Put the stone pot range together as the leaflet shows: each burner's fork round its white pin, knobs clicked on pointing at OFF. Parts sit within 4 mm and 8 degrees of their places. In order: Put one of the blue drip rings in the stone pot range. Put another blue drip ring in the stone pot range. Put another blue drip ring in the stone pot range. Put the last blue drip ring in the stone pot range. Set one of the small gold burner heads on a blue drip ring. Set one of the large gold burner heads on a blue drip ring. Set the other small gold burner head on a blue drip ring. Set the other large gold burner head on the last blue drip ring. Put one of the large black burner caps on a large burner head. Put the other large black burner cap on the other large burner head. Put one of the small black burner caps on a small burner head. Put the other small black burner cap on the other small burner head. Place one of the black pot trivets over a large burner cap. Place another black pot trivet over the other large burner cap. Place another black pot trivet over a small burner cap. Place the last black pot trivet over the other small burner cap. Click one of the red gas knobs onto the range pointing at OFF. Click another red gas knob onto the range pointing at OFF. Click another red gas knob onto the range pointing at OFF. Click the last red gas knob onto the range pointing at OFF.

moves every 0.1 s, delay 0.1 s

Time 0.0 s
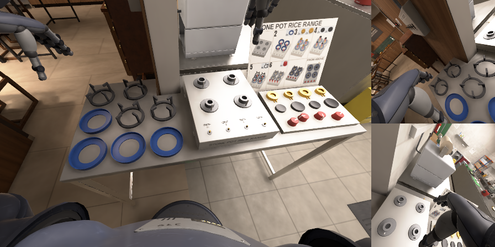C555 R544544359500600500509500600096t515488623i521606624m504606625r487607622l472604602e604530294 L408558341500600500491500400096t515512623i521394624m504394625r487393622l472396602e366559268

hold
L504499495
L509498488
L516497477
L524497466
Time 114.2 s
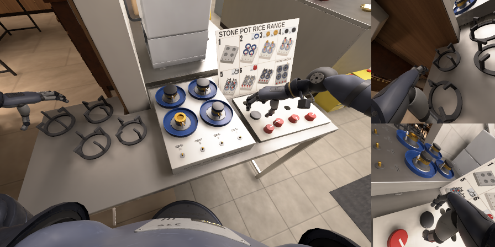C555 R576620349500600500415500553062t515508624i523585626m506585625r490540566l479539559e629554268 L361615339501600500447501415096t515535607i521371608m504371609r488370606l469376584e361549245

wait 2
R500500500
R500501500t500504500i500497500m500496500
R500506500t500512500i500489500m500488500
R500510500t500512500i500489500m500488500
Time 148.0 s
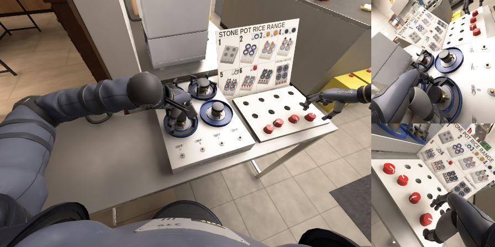C555 R635617346500600499438500579057t515511624i524583625m507582626r490540566l479539559e634553254 L494602328500600502447502415096t516515621i521405627m504385624r488399621l472400605e403575308

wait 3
L500501500t498497500m501509502
L500500500t499500500m500501500
Lt500502499i500498500m500498499r500498500l500499499
Lt500503498i500497499m500497498r500497500l500498499
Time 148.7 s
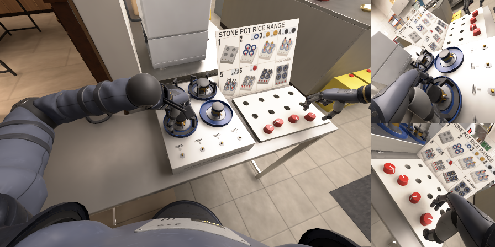C555 R635617346500600499438500579057t515511624i524583625m507582626r490540566l479539559e634553254 L494602329501600502447502415096t516516620i521405627m504384623r488399621l472400605e402575308

Lt502504498i500495498m500497497r500495500l500496498
L500498500t500507496i500484493m500493494r500488496l500491495
L500489500t501514493i500474487m500489490r500477486l498479483
L499479500t500512492i500478488m500492492
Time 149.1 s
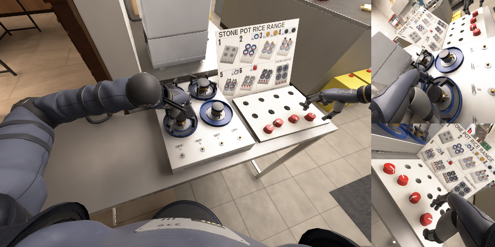C555 R635617346500600499438500579057t515511624i524583625m507582626r490540566l479539559e634553254 L494601329501600502447502415096t517522617i520396625m504379618r488390619l472395601e402575308

L496472499500503500500t499506495i501483489m500496495r500488491e497482504
L491470498500507500500t498502497m500500498e488481499
L479475496500511500500e475484488
L467482494499514500500m500501500
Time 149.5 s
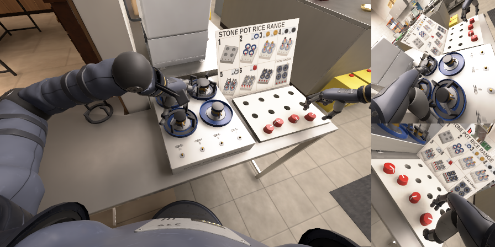C555 R635617346500600499438500579057t515511624i524583625m507582626r490540566l479539559e634553254 L491589328501600502441502419096t515532610i521375612m504373612r488373608l470379588e400568309

L456494493499516500500
L449504492499518500500
L447511492500518500500
L447514493500518500500
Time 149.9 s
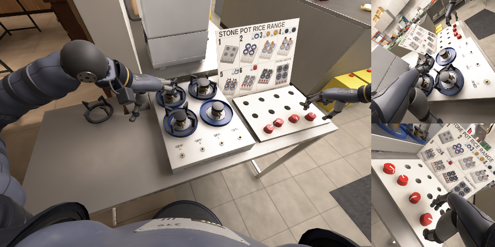C555 R635617346500600499438500579057t515511624i524583625m507582626r490540566l479539559e634553254 L472588325501600501423501437096t515533610i521375611m504374612r488373608l470379588e381565293

L448516494499518500500
L448516496499518500500
L448516498500518500500
L447517500500518501500
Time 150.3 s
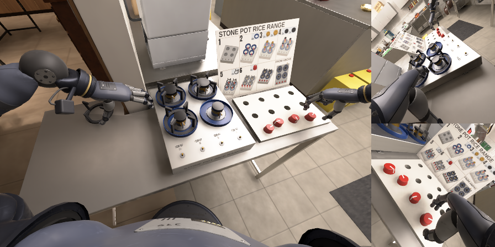C555 R635617346500600499438500579057t515511624i524583625m507582626r490540566l479539559e634553254 L449595323501600500409501459096t515533610i521375611m504374612r488373608l470379588e366559268

L448517503500518501500
L449517506500518500500
L451517511500519501500
L453516515500519501500
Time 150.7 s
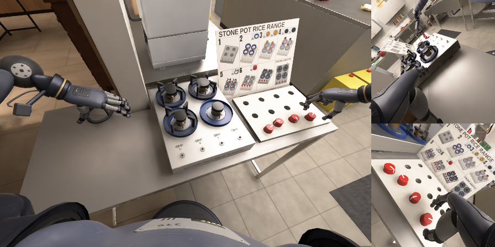C555 R635617346500600499438500579057t515511624i524583625m507582626r490540566l479539559e634553254 L427602324501600500401501485096t515533610i521375611m504374612r488373608l470379588e362553256

L459515520500518501500
L464514525500518501500
L469513534500519501500e515522540
L473512541500518502500
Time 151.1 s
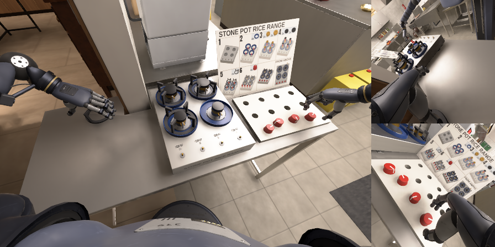C555 R635617346500600499438500579057t515511624i524583625m507582626r490540566l479539559e634553254 L409608334502600500401502512096t515533610i521375611m504374612r488373608l470379588e364559263

L477512544500517502500
L481512541500515502500
L486509532500511502500
L491507522500507502500
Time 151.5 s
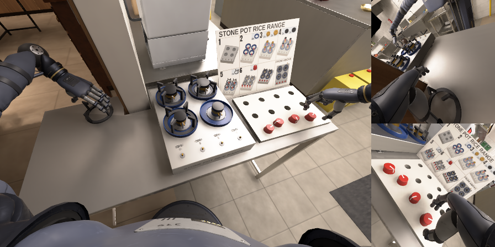C555 R635617346500600499438501579057t515511624i524583625m507582626r490540566l479539559e634553254 L399613351501600500406502534096t515533610i521375611m504374612r488373608l470379588e375567284

L495504511500504502500
hold
hold
hold
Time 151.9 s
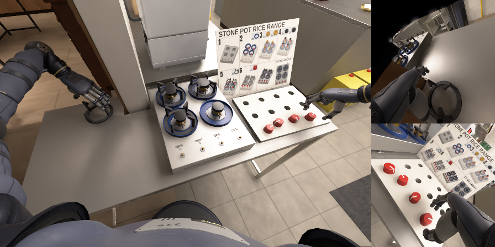C555 R635617346500600499438500579057t515511624i524583625m507582626r490540566l479539559e634553254 L397615355500600499408501539096t515533610i521375611m504374612r488373608l470379588e381568292

L501506501501500501500t500492506i500509507m500508507r500508507l502508508
L501513501t500488508i500512509m500512509r500512509l502511510
L500515501501500500500i500513509m500512509r500513509l501512510
L500512500t500493504i500514508m500513508r500513508l500511508
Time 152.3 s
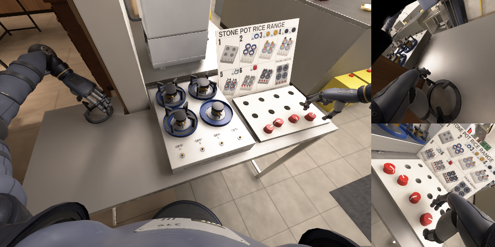C555 R635617346500600499438500579057t515511624i524583625m507582626r490540566l479539559e634553254 L398618355499600500408499539096t515524616i521383618m504382619r488382615l472387596e381569292

L501506500t500500501i500504502m500501500r500506504l500504503
Lt500502498i500501499
Lt500500499i500499498
L500501500t500494502i500506502m500507503r500505501l500503502
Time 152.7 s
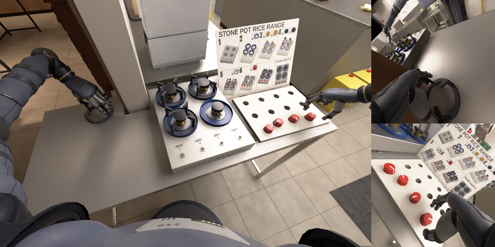C555 R635617346500600499438500579057t515511624i524583625m507582626r490540566l479539559e634553254 L398621356499600501408499539096t515525616i521391623m504386621r488390621l472393601e381570291

Lt500491504i500507503r500504501
Lt500491504r500505501l500504502
Lt500493503i499505502m500507502
Lt499491503i499506502m501512503r500505500l500503502
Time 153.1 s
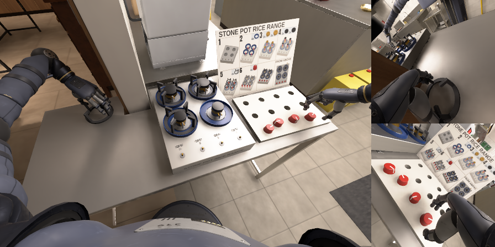C555 R635617346500600499438500579057t515511624i524583625m507582626r490540566l479539559e634553254 L398621356500600501408499539096t516518619i521398625m503386622r488395622l472397603e381570291

L500498500t499491503i500507502m501514504r500505500l500503502
L500496500t498490503i500506502m501515504
L500494500t498491502i500504501m501517504
L501489500m501518503
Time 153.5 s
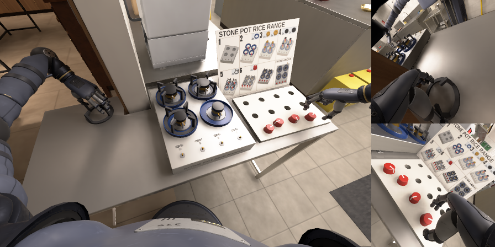C555 R635617346500600499438500579057t515511624i524583625m507582626r490540566l479539559e634553254 L398620355500600500408500539096t516515621i521405627m504385623r488400622l472400605e381570291

L501477498t497493501m501517503
L502467496501501500500
L505458492e491484493
L509456487501501499500
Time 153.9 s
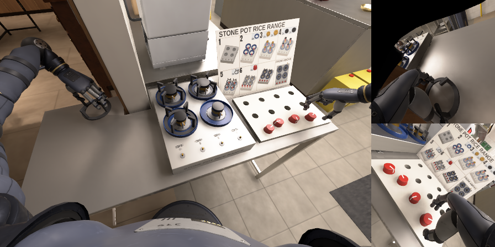C555 R635617346500600499438501579057t515511624i524583625m507582626r490540566l479539559e634553254 L398610354499600501408499540096t516513621i521406628m504384623r488400622l472401605e380568290

L512460480
L516467474501501499500
L520473467501502499500
L525479461
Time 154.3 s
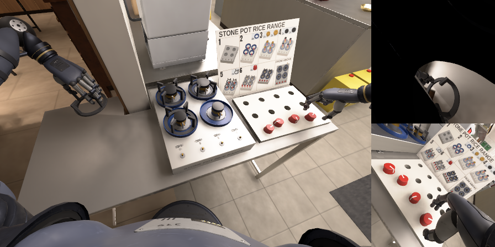C555 R635617346500600499438501579057t515511624i524583625m507582626r490540566l479539559e634553254 L404594345500600503409499541096t516513621i521406628m504384623r488400622l472401605e374562284

L530485456500501499500t496495501
L534490454500501499500
L536493460501502499500
L538494468m502519503
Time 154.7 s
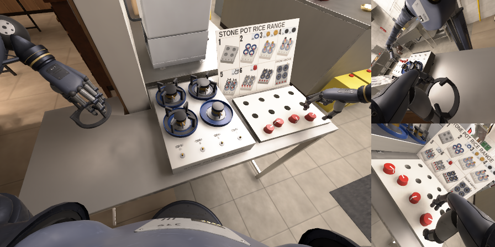C555 R635617346500600499438500579057t515511624i524583625m507582626r490540566l479539559e634553254 L417589327500600504410498543096t516514621i521406628m504384623r488400622l472401605e367559271

L543494475500501498500e498497497
L548493481500501498500e503499509
L552493488501502498500m500518503e510506523
L555493494
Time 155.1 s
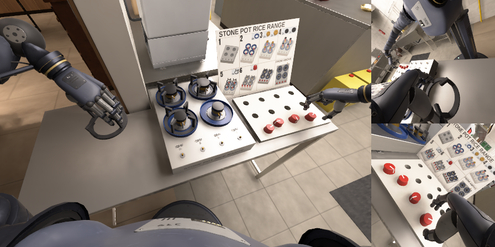C555 R635617346500600499438500579057t515511624i524583625m507582626r490540566l479539559e634553254 L436586317501600505411498545096t515514621i521406628m505384623r488400622l472401605e366558270

L559492500501501498500
L561492505
L562492511501501499500
L562491515501502499500t497495500m501519503e544503550
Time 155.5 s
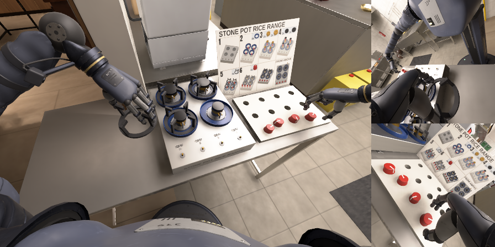C555 R635617346500600499438501579057t515511624i524583625m507582626r490540566l479539559e634553254 L462584317502600507412499547096t515514621i521406628m504384623r488400622l472401605e377563288

L562491517501502498500e547499545
L561492520502501498500e550498540
L560493522502501499500m500519503e553496536
L560495522502501499500e555494531
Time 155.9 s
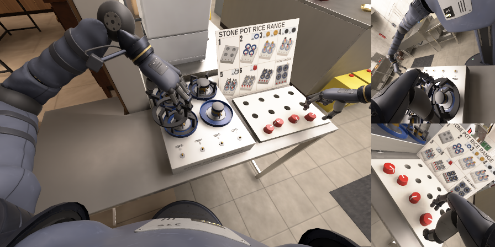C555 R635617346500600499438501579057t515511624i524583625m507582626r490540566l479539559e634553254 L488581326504600508413499549096t515515620i521406628m505385623r488400622l472401605e397563308

L560498523502501499500e555495525
L558501523502502498500e555495520
L552506520e549497514
L544512517502501499500e540501508
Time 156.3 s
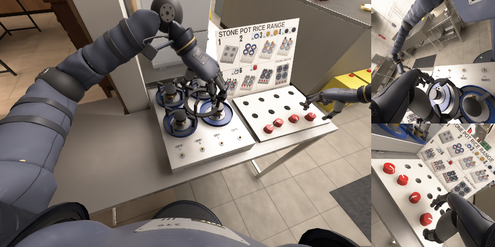C555 R635617346500600499438500579057t515511624i524583625m507582626r490540566l479539559e634553254 L514581335505600509414500551096t515515620i521406628m504386624r488400622l472401605e421561319

L533520514502501499500e531506504
L523526510502501498500e519510501
L511526505
L502521502
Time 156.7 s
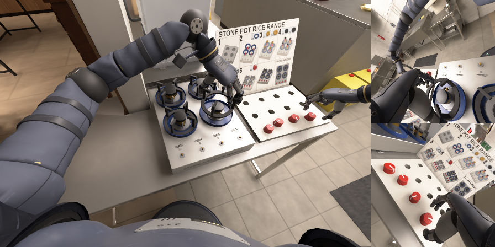C555 R635617346500600499438500579057t515511624i524583625m507582626r490540566l479539559e634553254 L527590340506599510415499552096t515515620i521406628m504386624r488400622l472401605e435563322

L499511501
hold
Lt498494501
hold
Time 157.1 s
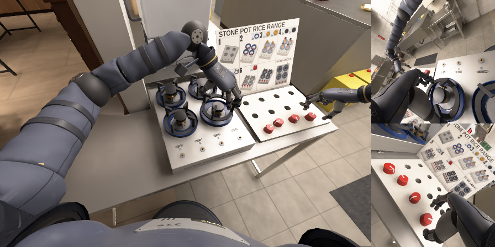C555 R635617346500600499438500579057t515511624i524583625m507582626r490540566l479539559e634553254 L528595341506599511415500552096t515515620i521406628m504386624r488400622l472401605e436566321

L499499499
L499501499500501499500
L500504500499501499500
L500505500
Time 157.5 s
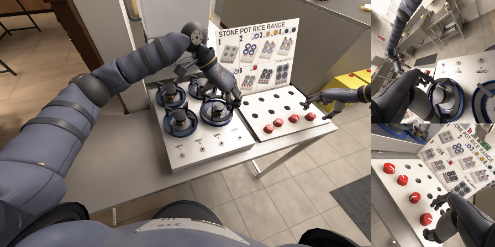C555 R635617346500600499438500579057t515511624i524583625m507582626r490540566l479539559e634553254 L527596340507599511415501553096t515516620i521406628m504386624r488400622l472401605e436567321

L500505499
L498503496
L496501494
L497501497497500501500
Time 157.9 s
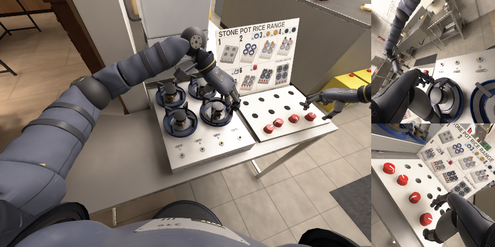C555 R635617346500600499438500579057t515511624i524583625m507582626r490540566l479539559e634553254 L527598340507599510415501553096t515516620i521406628m504386624r488400622l472401605e435568321

L500504500495500503500
L504506504493500504500
L504506506492501505500
L503504505495501503500
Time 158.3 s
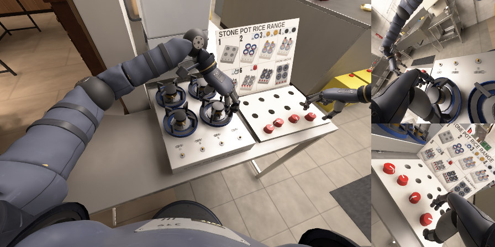C555 R635617346500600499438500579057t515511624i524583625m507582626r490540566l479539559e634553254 L527601340503600501415502553096t515516620i521406628m504386624r488400622l472401605e438569321

L502503502498500501500
L500502501
L500501500t498493502m501519503
hold
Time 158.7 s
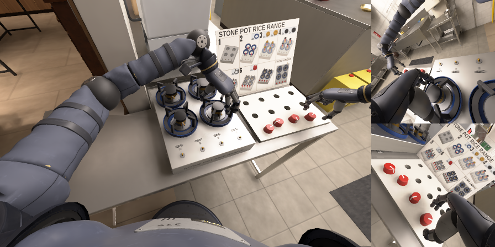C555 R635617346500600499438500579057t515511624i524583625m507582626r490540566l479539559e634553255 L528602341501600498415502553096t515516620i521406628m504386624r488400622l472401605e442569321

hold
R500506500t500505500i499496500m500495500 L500502500t498495501m500514503
R499512500501500500500t500513500i499488500m500488500 L500501500t499498500m500505501
R500513501i500488500m500488500 Lt500501499i500499500m500499500r500499500l500499500
R500510500t500511500i500488500m500487500 L500501500t500503499i500498500m500498499r500497500l500498499
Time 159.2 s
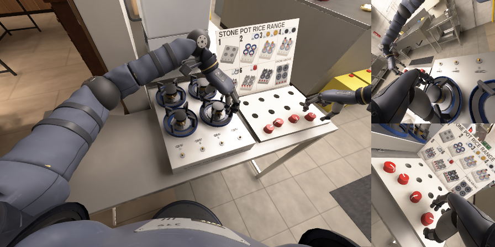C555 R635619346500600500438500579047t515515624i524578626m507577626r490540566l479539559e634554255 L528602341501600498415501553096t515516620i521406628m504386624r488400622l472401605e442569321

R500505500t500509500i500488500m500488500 Lt501504499i500496499m500497498r500496500l500497498
Rt500509500i500494500m500494500 L499498500t500504498i500496499m500496497r500495500l500496498
Rt500499500i500499500m500498499 L500489500t502510494i500477488m500491491r500486494l500485490
Rt501510497i499496498m499495497r500500499l500500499 L498481499t500511492i500476488r500482490l499481485
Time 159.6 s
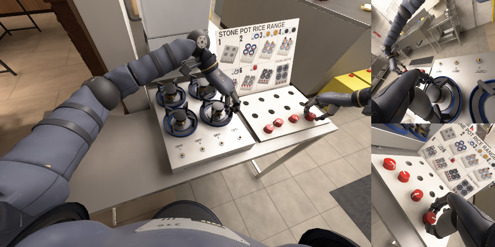C555 R635622346500600500439500579026t515524625i524566626m507565627r490540566l479539559e634555255 L528602341501600498415502553096t516521618i521404627m504382622r488396622l473400605e442569321

R500501500t502519494i498491497m499490495r500500497l500500497 L488484494t497507496i500479488m500494493
Rt502526492i498488496m499488495 L474491490t498503498i500489493m500498497r500491494l499492493
Rt502524492r500500497 L461495486i500494496r500494496l498494495e460501496
Rt502525492i499487496m500487495r500500497l501501498 L454496483l499496496
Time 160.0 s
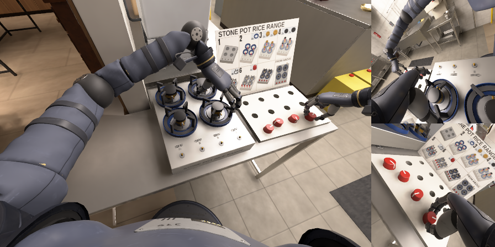C555 R635622346500600500439500579024t515526624i523566625m506565625r490540563l479539557e634555255 L523596339501600498415501553096t514531612i521379614m504375613r488378612l472383593e436567321

Rl501501498 L452497481500500501500
Rr500500497l501501498 L452497480
Rr500500497l500500498 L452497480
L451497480
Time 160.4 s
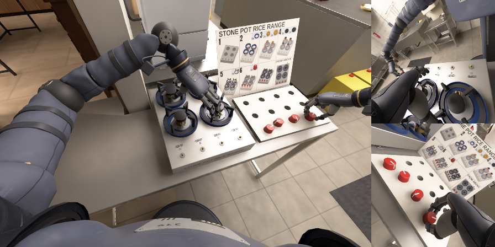C555 R635622346500600500438500579024t515526624i524565625m507565625r490540560l479540555e634555255 L503594331500600499415501553096t515531612i521376612m504375613r488375609l471379589e416569316

R500496500r500501497l500500498 L451498480e455498476
R498491499 L451498481e456496473
R491483496500498500500 L451498480e456495469
R482476493500495500500r499501499l500501499 L451498480
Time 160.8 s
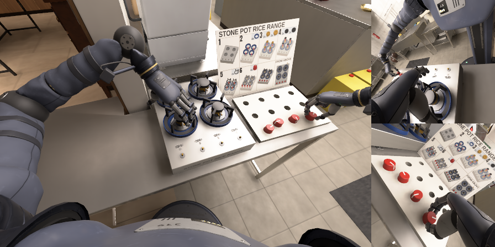C555 R635620346500600500438500579024t515526624i524565625m507565625r491541557l479540552e634554254 L482593323500600499415501553096t515531612i521376612m504375613r488375609l471379589e396569306

R469474489500491500500 L451497480500500501500
R458478485500488500500e504491486 L451497481
R451484482500487500500r500502499l500501499e504493488 L451498481
R448488481500486500500e501496490 L452499481
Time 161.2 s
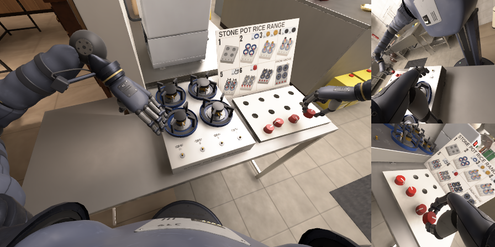C555 R622611342500600500429500571024t515526624i524565625m507565625r490542556l478541551e636551249 L460593314500600500415500553096t515531612i521376612m504375613r488375609l471379589e379566290

R447491481500486500500e500499494 L455499481
R447492481499486500500e500498498 L460499484
R447493481499486501500e500499502 L469500488
R447495481500486501500e498496505 L478501492
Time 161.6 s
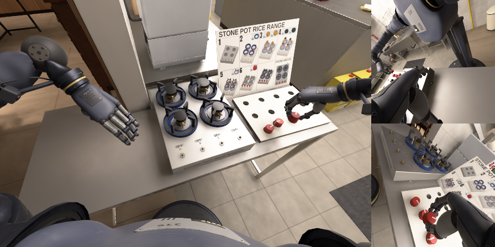C555 R599606333501600501416501555024t515526624i524565625m507565625r490543556l478542551e636550246 L441592306500600500415500553096t515531612i521376612m504375613r488375609l471379589e367559270

R447496481500486501500e498497509 L489501496
R447495482500486500500 L497500499
R447496481499486500500
R447496481499486501500
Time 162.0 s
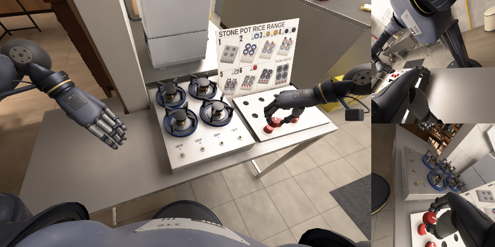C555 R576604325501600501407501536024t515526624i524565625m507565625r490543556l478542551e636548250 L435592304500600499415500553096t515531612i521376612m504375613r488375609l471379589e364556264

R447496481500486501500 L500500500
R447496481500486501500e490495528
R447496481500486500500e487491532
R447496481500486500500t503525492i497487496
